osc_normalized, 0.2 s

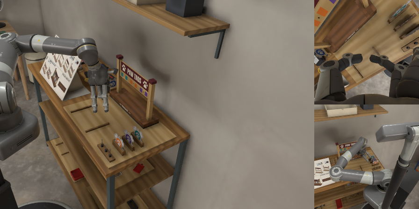R 520 -155 211, 30 -16 -94, -89 -39 -21, 18, tips 0 -23 158, 30 124 157, 0 18 160, -30 122 160. Base. Camera -377 -841 937, 75 33 -57, 47 -88 10

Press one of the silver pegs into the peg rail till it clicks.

[-0.119, -0.065, -0.074, 0.064, 0.057, -0.100, 0.83, 0.000, 0.031, 0.005, 0.000, 0.008, -0.002, 0.000, 0.003, 0.007, 0.000, -0.005, 0.004, 0.000, 0.000, 0.000]
